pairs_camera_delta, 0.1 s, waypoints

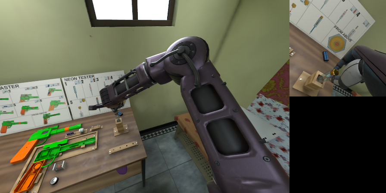R -154 85 527, 1 79 61, -20 -59 78, 4, tips 12 27 104, 13 50 105, 5 38 54, -8 34 48, -18 34 44. Base. Camera 561, 0 -80 -61

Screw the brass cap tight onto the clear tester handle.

position x=-1 y=-1 z=+0 rotation rx=+0.6 ry=+22.9 rz=+17.2 grip=-4 thumb thumb_x=+3 thumb_y=+16 thumb_z=-5 index index_x=+3 index_y=-16 index_z=-6 middle middle_x=+0 middle_y=+0 middle_z=-1 ring ring_x=+0 ring_y=+0 ring_z=+0 little little_x=+0 little_y=+0 little_z=+0 | base forward=+0 left=+0 turn_left=+0.0
